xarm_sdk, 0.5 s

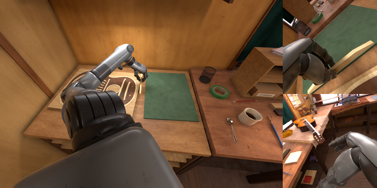R 416 -426 1245, 47 60 -65, 77 -64 -3, 96, tips 17 -13 122, 29 106 123, 6 107 125, -18 107 121. L 364 606 950, 7 -1 -100, -82 57 -6, 5, tips 17 -36 124, 25 -58 124, 6 -57 125, -13 -42 57. Base. Head 62 48. Camera 86 70 1477, 31 59 -75, 89 -46 0
right.set_servo_cartesian([416.0, -425.9, 1244.7, -177.2, -49.7, 48.1])
right.set_gripper_position(850)
right.move_thumb(16.8, -12.7, 121.9)
right.move_index(29.1, 106.0, 123.5)
right.move_middle(5.6, 107.0, 124.6)
right.move_ring(-18.0, 106.8, 121.1)
left.set_servo_cartesian([364.2, 606.2, 949.5, -176.6, 1.9, -124.7])
left.set_gripper_position(44)
left.move_thumb(16.6, -36.3, 123.8)
left.move_index(24.5, -58.4, 124.3)
left.move_middle(5.6, -57.1, 125.2)
left.move_ring(-13.5, -42.1, 57.1)
base.move(0.0, 0.0, 0.0)
head.move(62.5, 48.3)

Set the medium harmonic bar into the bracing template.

right.set_servo_cartesian([416.5, -424.9, 1244.6, -177.2, -49.7, 48.1])
left.set_servo_cartesian([232.2, 670.1, 949.6, -176.7, 2.2, -126.7])
left.set_gripper_position(0)
left.move_thumb(18.4, -50.6, 119.3)
left.move_index(23.6, -51.8, 121.9)
left.move_middle(5.6, -49.6, 122.0)
left.move_ring(-13.3, -41.3, 57.6)
